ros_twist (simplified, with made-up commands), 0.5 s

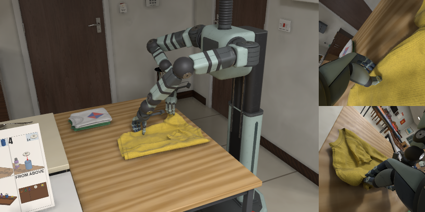R 300 -77 84, 0 1 -100, 59 81 0, 0, tips 13 31 105, 18 42 105, 4 41 106, -11 38 102. L 484 -74 17, 0 1 -100, -20 98 0, 28, tips 13 -19 104, 17 -60 105, 3 -60 105, -11 -60 102. Base. Camera 964 1368 832, -34 -85 -41, -92 39 -3

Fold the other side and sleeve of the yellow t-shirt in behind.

right_twist: {linear: {x: 0.000, y: 0.000, z: 0.000}, angular: {x: 0.00, y: 0.00, z: 0.00}}
right_gripper: {position: 0.000}
right_thumb: {thumb_x: 0.000, thumb_y: 0.000, thumb_z: 0.000}
right_index: {index_x: 0.000, index_y: 0.000, index_z: 0.000}
right_middle: {middle_x: 0.000, middle_y: 0.000, middle_z: 0.000}
right_ring: {ring_x: 0.000, ring_y: 0.000, ring_z: 0.000}
left_twist: {linear: {x: 0.000, y: 0.000, z: -0.016}, angular: {x: 0.00, y: 0.00, z: 0.00}}
left_gripper: {position: 0.028}
left_thumb: {thumb_x: 0.000, thumb_y: 0.000, thumb_z: 0.000}
left_index: {index_x: 0.000, index_y: 0.000, index_z: 0.000}
left_middle: {middle_x: 0.000, middle_y: 0.000, middle_z: 0.000}
left_ring: {ring_x: 0.000, ring_y: 0.000, ring_z: 0.000}
cmd_vel: {linear: {x: 0.000, y: 0.000}, angular: {z: 0.000}}
